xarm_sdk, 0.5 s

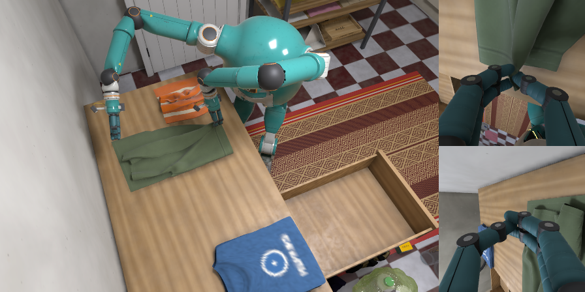R 614 -415 1000, 73 37 -58, -40 -46 -79, 0, tips 0 -2 140, 12 -2 144, -12 -1 144. L 344 -91 912, 19 24 -95, -62 -72 -31, 0, tips 0 9 145, 12 -4 146, -12 -5 145. Base. Camera 1083 264 2103, -46 -21 -86, -39 92 -2
right.set_servo_cartesian([614.2, -414.8, 1000.3, -126.1, -11.1, -55.4])
right.set_gripper_position(0)
right.move_thumb(0.0, -1.6, 139.6)
right.move_index(11.5, -2.3, 143.6)
right.move_middle(-11.5, -0.7, 143.8)
left.set_servo_cartesian([344.1, -91.5, 911.7, -162.1, 0.5, -40.7])
left.set_gripper_position(0)
left.move_thumb(0.0, 9.1, 144.6)
left.move_index(11.5, -4.0, 145.7)
left.move_middle(-11.5, -4.9, 144.9)
base.move(0.0, 0.0, 0.0)

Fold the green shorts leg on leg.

right.set_servo_cartesian([626.8, -404.0, 999.5, -126.2, -10.9, -54.6])
right.move_thumb(0.0, -8.8, 142.4)
right.move_index(11.5, 6.1, 146.9)
right.move_middle(-11.5, 7.3, 147.8)
left.set_servo_cartesian([351.2, -85.5, 911.8, -162.3, 0.6, -39.9])
left.move_thumb(0.0, -15.3, 130.0)
left.move_index(11.5, 13.9, 136.4)
left.move_middle(-11.5, 11.2, 136.9)
base.move(-6.3, -1.6, -1.0)
